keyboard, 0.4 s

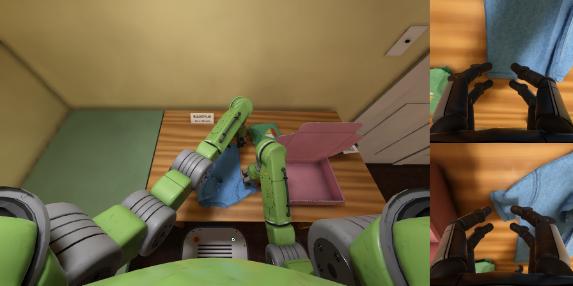R 175 697 249, 0 100 1, -100 0 0, 31, tips 18 -23 146, 18 24 146, -18 24 146, -18 -24 146. L 96 700 447, -1 100 -1, -100 -1 0, 31, tips 18 23 146, 18 -23 147, -18 -23 147, -18 23 146. Base. Head 0 57. Camera 752, 0 84 54, 100 0 0

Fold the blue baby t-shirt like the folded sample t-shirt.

R> d1 f5 s6 L> d16 f5 w1
